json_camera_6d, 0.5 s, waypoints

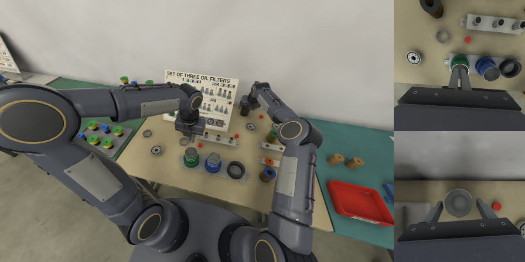R 325 -152 856, 8 21 97, 99 12 -11, 81. L -25 38 579, 0 64 77, 97 20 -17, 5. Base. Camera 621, 0 -64 -77
{"right": {"position": [0.325, -0.152, 0.856], "rotation": [0.143, -0.970, 0.199, 0.987, 0.124, -0.105], "gripper": 0.081}, "left": {"position": [-0.025, 0.038, 0.579], "rotation": [0.256, -0.743, 0.619, 0.967, 0.195, -0.165], "gripper": 0.005}, "base": [0.000, 0.000, 0.000]}

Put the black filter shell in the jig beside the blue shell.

{"right": {"position": [0.325, -0.153, 0.854], "rotation": [0.142, -0.970, 0.199, 0.987, 0.123, -0.105], "gripper": 0.049}, "left": {"position": [-0.025, 0.038, 0.580], "rotation": [0.256, -0.743, 0.619, 0.967, 0.195, -0.165], "gripper": 0.008}, "base": [0.000, 0.000, 0.000]}
